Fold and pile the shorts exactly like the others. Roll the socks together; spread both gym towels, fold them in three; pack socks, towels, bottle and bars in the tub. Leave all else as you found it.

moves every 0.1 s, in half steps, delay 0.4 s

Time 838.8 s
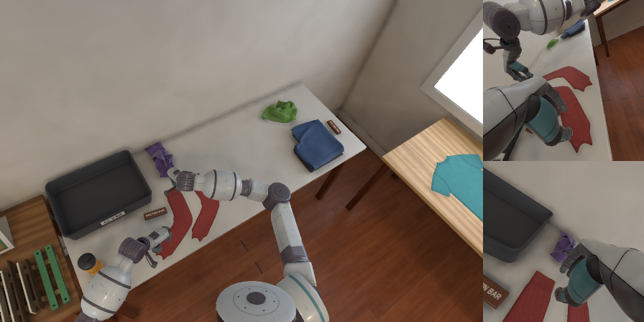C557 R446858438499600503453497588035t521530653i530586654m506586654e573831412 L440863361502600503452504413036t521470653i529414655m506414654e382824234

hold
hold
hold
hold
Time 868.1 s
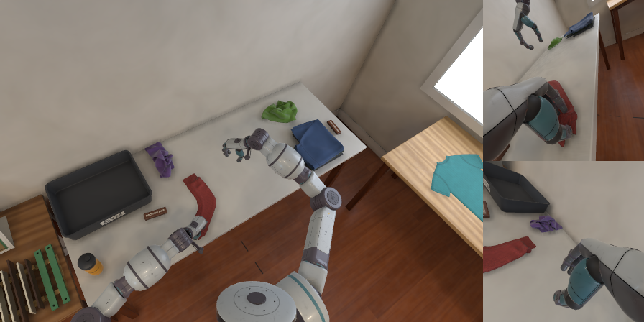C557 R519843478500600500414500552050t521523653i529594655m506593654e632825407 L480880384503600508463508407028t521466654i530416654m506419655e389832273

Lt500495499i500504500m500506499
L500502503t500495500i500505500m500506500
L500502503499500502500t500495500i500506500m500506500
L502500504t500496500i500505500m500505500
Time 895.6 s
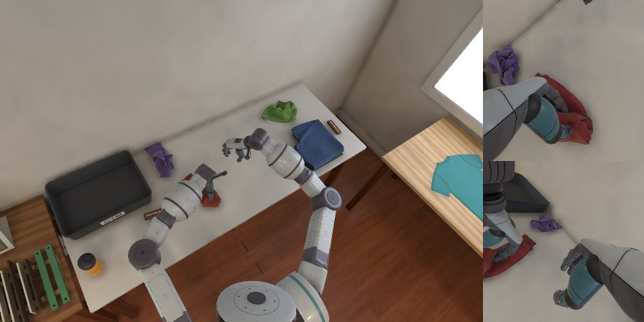C557 R519843478500600500414500552050t521523653i529594655m506593654e632826407 L489875433521590461542455421029t521467654i530418655m506417654e432815333

L497500510512500508500t500511500i500489500m500489500
L495496512513500506500t500511500i500489500m500489500
L492488509519500508500t500511500i500489500m500489500
L495478506524500512500t500510500i500491500m500491500
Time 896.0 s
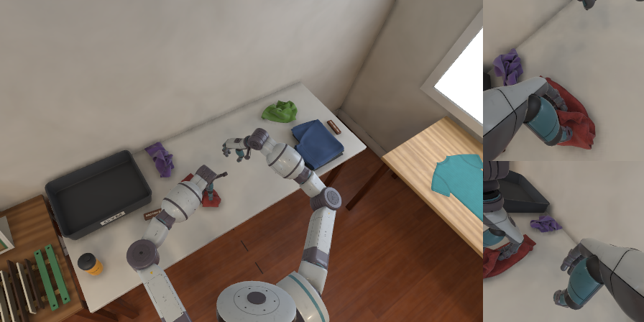C557 R519843478500600500414500552050t521523653i529594655m506593654e632825407 L488875435518592467543462418040t521472654i530412655m506412654e430813332

L496472505527500515500
L499474504527500515500e483474483
L503478497527496515500e485474484
L506478487525492514500e485476484
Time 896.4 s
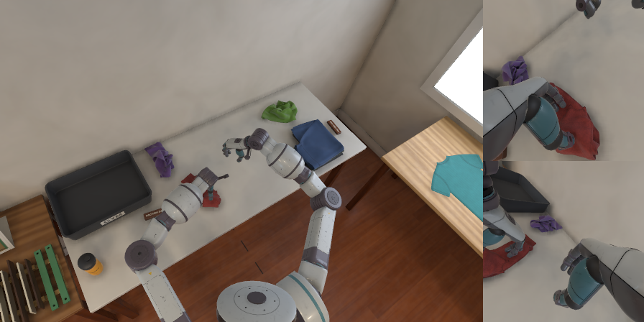C557 R519843478500600500414500552050t521523653i529594655m506593654e632825407 L487874438513596477545473415068t521486654i530398655m506397654e429812330

L510480479525490514500
L510480479527490515500
L510480479525490516500
L508482481524492515500
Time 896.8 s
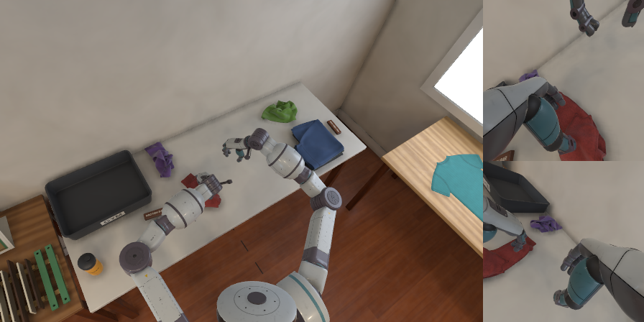C557 R519843478500600500414500552050t521523653i529594655m506593654e632825406 L486869439503600493547493412079t521492654i530392655m506392654e425807327

L513494479520492514500e509486505
L515506476515490513500
L518510476514490512500
L515512479512492510500
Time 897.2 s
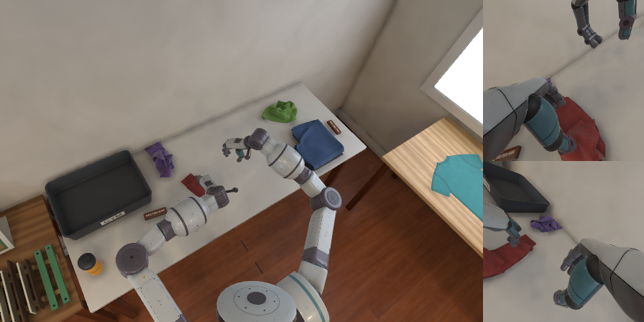C557 R519843478500600500414500552050t521523653i529594655m506593654e632825407 L487864435491598515554518417079t521492654i530392655m506392654e423804325

L510506488508494506500
hold
hold
hold
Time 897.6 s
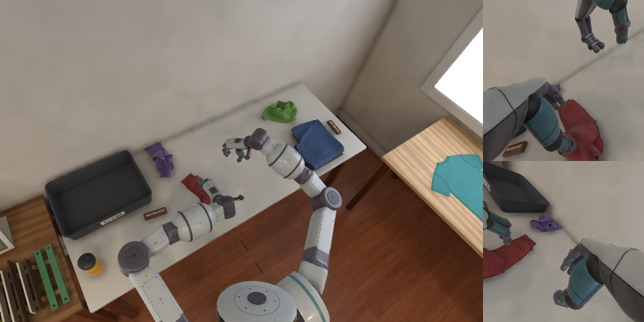C557 R519843478500600500414500552050t521523653i529594655m506593654e632825406 L490864431481594527556533425079t521492654i530392655m506392654e425802327

L499504502494508498500t500505500i500495500m500495500
L500506503490514497500t500508500i500492500m500492500
L497504503488518495500t500511499i500489499m500489500
L497504503490518494500t500511499i500489499m500489500e479496482
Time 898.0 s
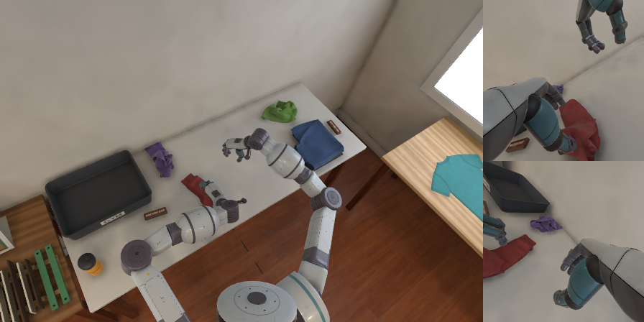C557 R519843478500600500414500552050t521523653i529594655m506593654e632825406 L491865430477593530557538427079t521492654i530392655m506392654e426803328

L497504503490518494500t500510499i500494500m500490500
L499504504490518494500i500497501
L498502506490518494500i500497500
L497504503490516494500i500497500
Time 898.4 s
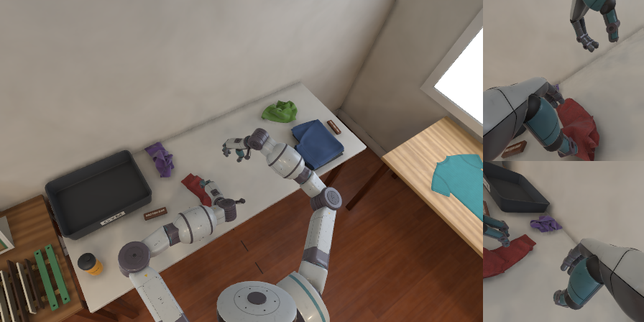C557 R519843478500600500414500552050t521523653i529594655m506593654e632825406 L491866430481595526552532421095t521500654i530384655m505384654e424803326

L497504503490516494500
L499506504488518495500e488494487
L499506504488518495500
L498504506490518494500
